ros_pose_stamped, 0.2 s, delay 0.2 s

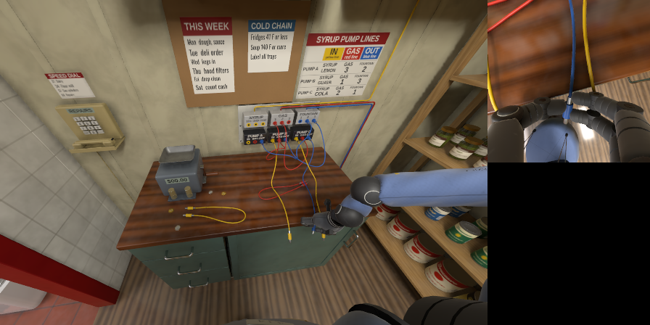R 468 -385 890, 35 1 -94, -31 -94 -13, 6, tips 0 -15 158, 15 13 160, -15 13 160. Base. Camera 137 -20 1602, 75 -10 -65, -13 -99 -1
pose: {position: {x: 0.4681, y: -0.3847, z: 0.8901}, orientation: {x: -0.970, y: 0.167, z: -0.176, w: 0.035}}
gripper: {position: 0.0058}
thumb: {thumb_x: 0.0000, thumb_y: -0.0153, thumb_z: 0.1577}
index: {index_x: 0.0152, index_y: 0.0133, index_z: 0.1599}
middle: {middle_x: -0.0152, middle_y: 0.0127, middle_z: 0.1596}
base: {forward: 0.0000, left: 0.0000, turn_left: 0.000}

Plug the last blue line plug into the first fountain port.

pose: {position: {x: 0.4693, y: -0.3844, z: 0.8905}, orientation: {x: -0.970, y: 0.166, z: -0.177, w: 0.035}}
gripper: {position: 0.0000}
thumb: {thumb_x: 0.0000, thumb_y: 0.0010, thumb_z: 0.1470}
index: {index_x: 0.0152, index_y: -0.0022, index_z: 0.1512}
middle: {middle_x: -0.0152, middle_y: -0.0032, middle_z: 0.1516}
base: {forward: 0.0001, left: 0.0000, turn_left: 0.000}
